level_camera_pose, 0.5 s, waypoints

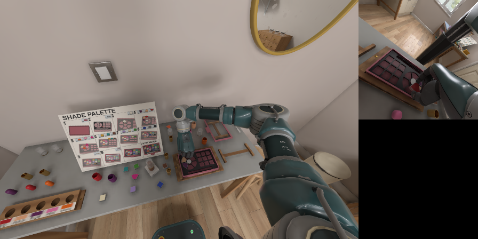R 44 567 302, -1 100 0, 21 0 -98, 11, tips 15 28 124, 15 65 126, 6 44 70, -10 40 63, -21 40 57. Base. Camera 629, 0 72 69, 100 0 0
R511642325499600500521500402011t500500500i500500500m500500500r500500500l500500500 B500500500

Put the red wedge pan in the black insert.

R511645325499600500523500403000t500503500i500497499m500500501
